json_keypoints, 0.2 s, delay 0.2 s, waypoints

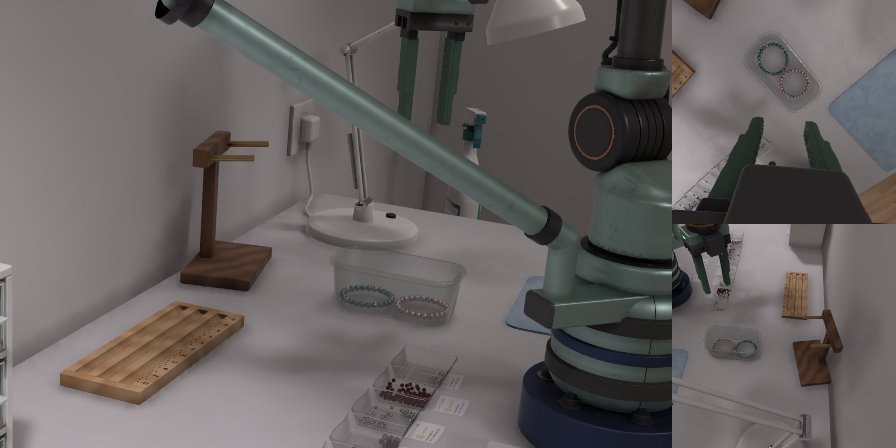R 336 48 252, 0 0 -100, -4 -100 0, 40. Camera -782 695 483, 86 -42 -28, -42 -91 8
{"arm": {"points": [336.0, 48.4, 371.9, 337.3, 78.4, 251.9, 334.8, 18.4, 251.9]}}

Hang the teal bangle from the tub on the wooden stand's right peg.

{"arm": {"points": [350.0, 55.3, 325.8, 356.6, 71.3, 205.8, 343.1, 39.2, 205.8]}}
